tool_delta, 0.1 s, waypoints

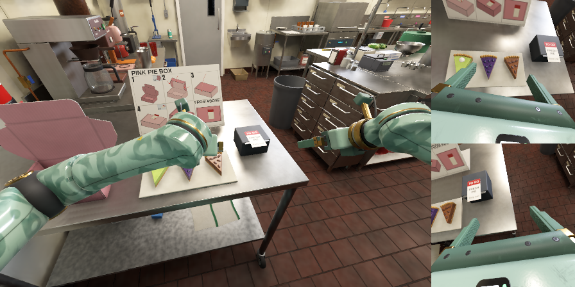R 312 331 401, -17 71 68, 97 2 23, 110. L -54 322 365, -1 70 71, 100 1 0, 110. Base. Head -5 40. Camera 1408, 0 64 76, 100 0 0

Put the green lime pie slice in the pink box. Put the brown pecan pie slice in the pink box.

R501496500500500500500 L500496502500500500500 B505556510 E503500
